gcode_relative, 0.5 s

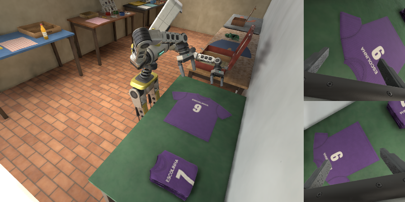R 388 -132 1215, 49 -13 -86, -26 -97 0, 110. L 558 271 950, 34 -66 -67, -67 -67 32, 110. Base. Camera 624 -1040 1752, -35 65 -67, 85 52 5

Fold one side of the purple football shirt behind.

T2 G91 G1 X11.5 Y-85.0 Z-22.7 A16.2 B0.3 C-24.8 S110.0
